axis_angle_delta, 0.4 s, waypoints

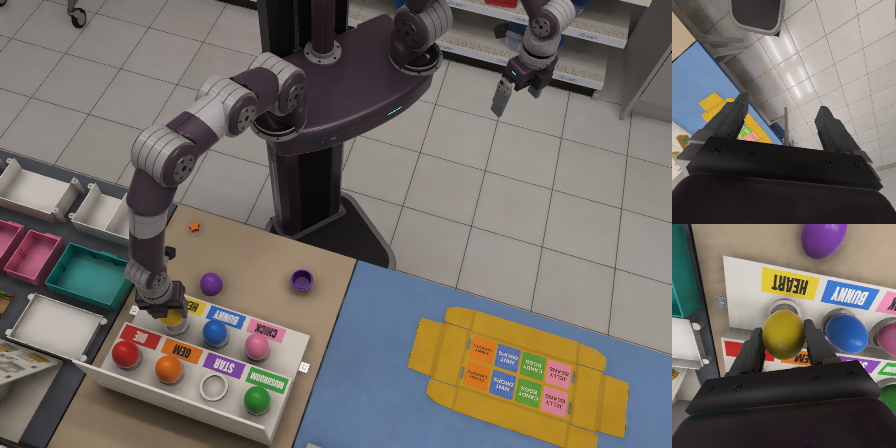R 238 -586 92, -1 1 -100, 49 87 0, 55. L 324 255 424, 0 0 -100, 0 100 0, 94. Base. Camera 850 -556 1405, -41 28 -87, 52 85 3

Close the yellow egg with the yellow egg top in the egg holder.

right position: 0.2 -0.1 -3.2; rotation: -0.94 -0.19 0.30 0.1; gripper: 4.3
left position: 0.0 0.0 0.0; rotation: -0.93 -0.37 -0.01 0.1
base: 0.0 0.0 0.0
